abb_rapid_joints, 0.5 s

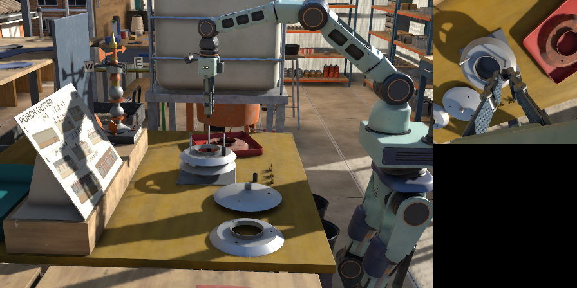R joints -3 45 -20 62 15 75 -5, 643 -81 1110, 0 0 -100, -18 -98 0, 15. Torso joints 437. Base. Camera 556 1664 1548, 3 -95 -31, -100 -4 1
MoveAbsJ [-3.0,44.6,-20.1,62.3,14.6,75.3,-5.3], vmax, fine, tool0;
g_MoveTo 14.6;
Set_torso [437.4];
Set_base [0.0,0.0,0.0];

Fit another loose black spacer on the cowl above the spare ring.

MoveAbsJ [-3.0,45.8,-19.6,65.1,14.8,71.4,-5.7], vmax, fine, tool0;
g_MoveTo 7.1;
